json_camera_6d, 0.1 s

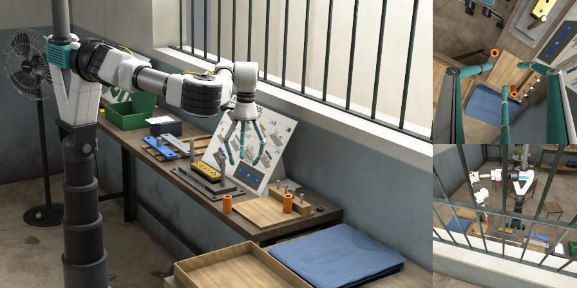R 88 53 2018, -3 94 33, 85 -15 50, 67, tips 0 -40 200, 35 20 200, -35 20 200. Base. Camera 916, 1 -94 -34
{"arm": {"position": [0.088, 0.053, 2.018], "rotation": [-0.519, -0.294, 0.803, 0.854, -0.146, 0.499], "gripper": 0.067, "thumb": [0.000, -0.040, 0.200], "index": [0.035, 0.020, 0.200], "middle": [-0.035, 0.020, 0.200]}, "base": [0.000, 0.000, 0.000]}

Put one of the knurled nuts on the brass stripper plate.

{"arm": {"position": [0.125, 0.031, 2.011], "rotation": [-0.450, -0.281, 0.848, 0.891, -0.201, 0.406], "gripper": 0.058, "thumb": [0.000, -0.035, 0.200], "index": [0.030, 0.017, 0.200], "middle": [-0.030, 0.017, 0.200]}, "base": [0.000, 0.000, 0.000]}
